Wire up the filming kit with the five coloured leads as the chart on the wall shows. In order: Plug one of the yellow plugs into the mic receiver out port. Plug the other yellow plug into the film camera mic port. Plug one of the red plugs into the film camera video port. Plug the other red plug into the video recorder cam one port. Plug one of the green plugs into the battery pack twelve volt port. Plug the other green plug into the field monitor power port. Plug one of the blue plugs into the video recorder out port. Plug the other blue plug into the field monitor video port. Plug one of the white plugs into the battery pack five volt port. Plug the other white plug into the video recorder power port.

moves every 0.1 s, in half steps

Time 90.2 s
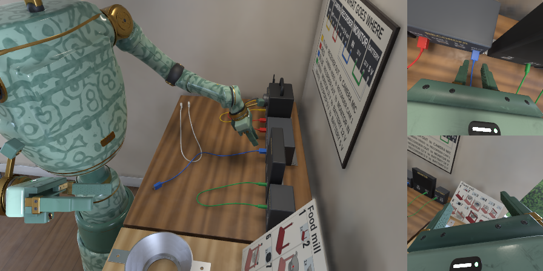C538 R453596331600509503508438422110e335626340 L545675460548587490483498401029e467629517

L482488502500500500500
hold
L500500500
hold
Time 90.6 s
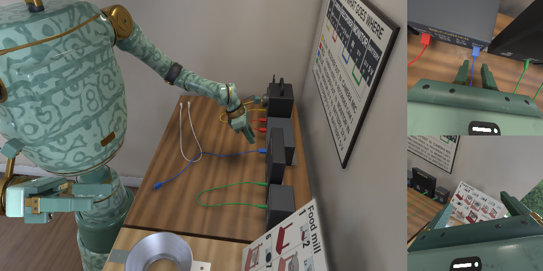C538 R453596331600509503508438422110e335626340 L543674460548587490483498401029e466629518

L496498500500502500500
L480492498502510500500
L457484495506522497500
L434484490510538497500
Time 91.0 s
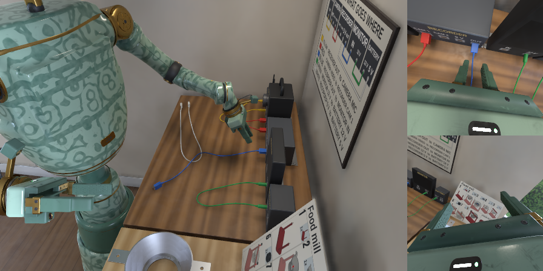C538 R453596331600509503508438422110e336626340 L538672460548587488475500403029e464629522

L417488482512552497500e485476554
L410492475513560494500
L404494470513566492500
L401498466511566491500
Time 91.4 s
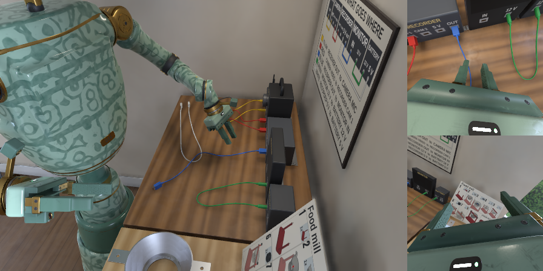C538 R453596331600509503508438422110e335626340 L519670455544586476437511423029e461624532

L401502464511566491500
L403504462511568489500
L404504459508568487500
L406506459504566487500
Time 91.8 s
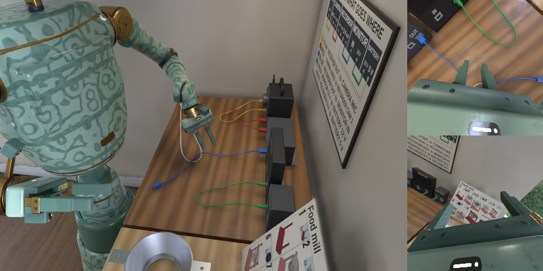C538 R453596331600509503508438422110e335626340 L498671447537585462410523463029e459621538

L406508459504566485500
L406510459502566486500
L408512459500566486500
L410516459498566486500
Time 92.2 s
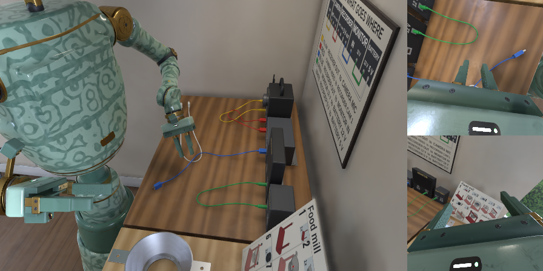C538 R453596331600509503508438422110e335626340 L477673438524583449406534511029e458621538

L414518460494564487500
L417522464492564487500
L419526466492566487500
L432530470493560489500
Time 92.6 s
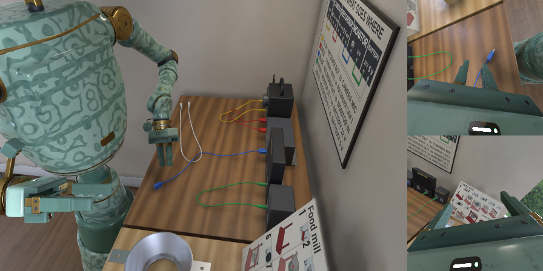C538 R453596331600509503508438422110e335626340 L459678430504578438426544551029e459622536

L445530479493550491500
L464528486493532495500
L483524492496514499500
L494516497500506500500
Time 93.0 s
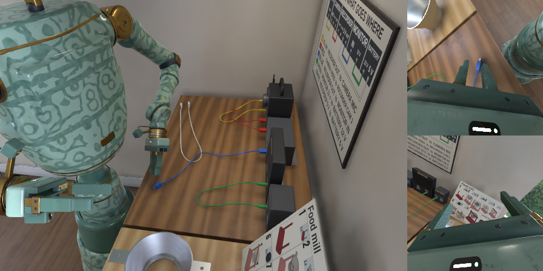C538 R453596331600509503508438422110e335626340 L450684427492576435444550566029e461624532

L496508500
hold
hold
L500500500
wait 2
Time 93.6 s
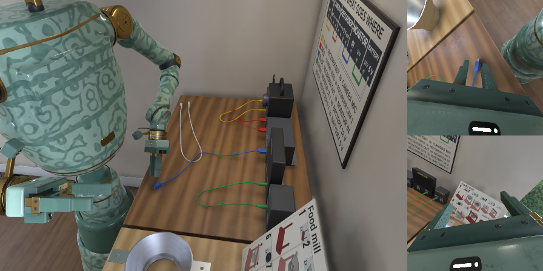C538 R453596331600509503508438422110e335626340 L450685427491576436444550567029e462624532

L498514500500500500493
L498530500
L496532500
L496528502
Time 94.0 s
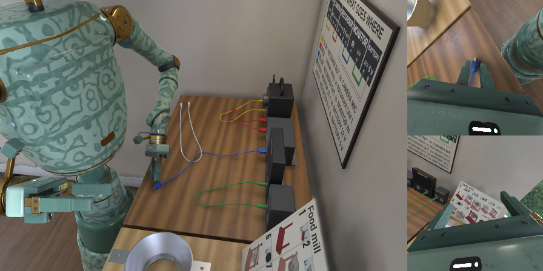C538 R453596331600509503508438422110e335626340 L449691427491576436444550567022e460625531

L498522502
L500516500
L502508498
L504502498
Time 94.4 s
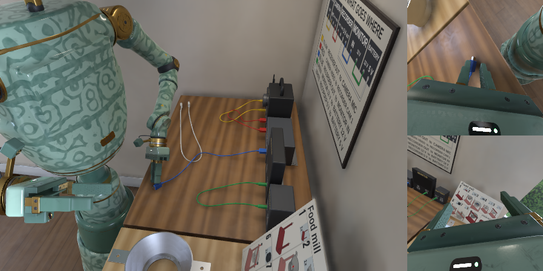C538 R453596332600509503508438422110e335626340 L449693427491576435444550566022e460626530

L505502493
L509504491
L509506491
L509506491
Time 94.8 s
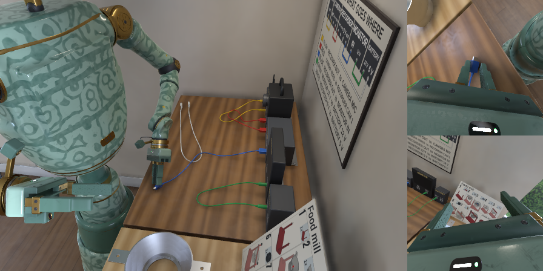C538 R453596331600509503508438422110e335626340 L451693424491576435445550566022e461627528

L507506493
L505508495504500503500
L503508496518500516500
L503506496534500528500
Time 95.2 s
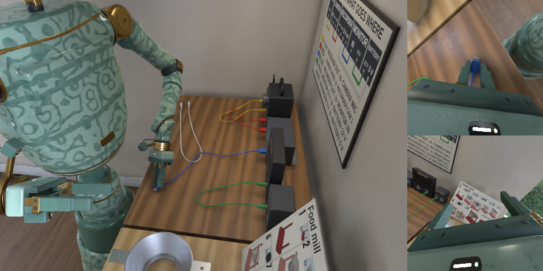C538 R453595332600509503508438422110e335626340 L452695423485580443441539571022e464627525

L503508494541500535500
L503506494541500535500
L501504496534500530500
L500502498525500521478
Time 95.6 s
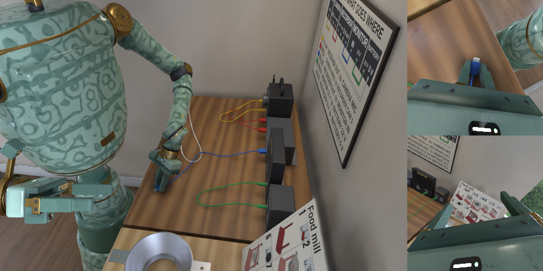C538 R453596331600509503508438422110e335626340 L453697423466587465436505576022e474626511

L500500500513500510500
hold
hold
L500498500
L500492500
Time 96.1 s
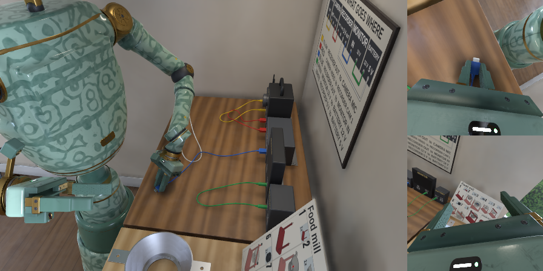C538 R453596331600509503508438422110e335626340 L453696423463588469436500576020e476625508

L500484500
L498478500
L498474500
L500482500
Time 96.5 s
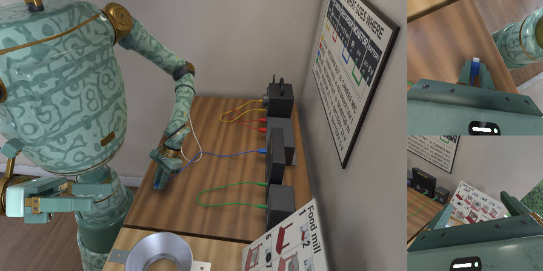C538 R453596331600509503508438422110e335626340 L453692423463588469435500576020e477624509

hold
hold
hold
L506480501500492500500
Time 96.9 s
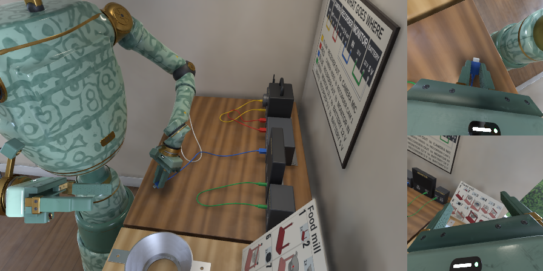C538 R453596331600509503508438422110e335626340 L453691422463588469435500576020e477623509

L516462502500480500500
L532460502500462500500
L547468504500448500500
L560476509500440500500
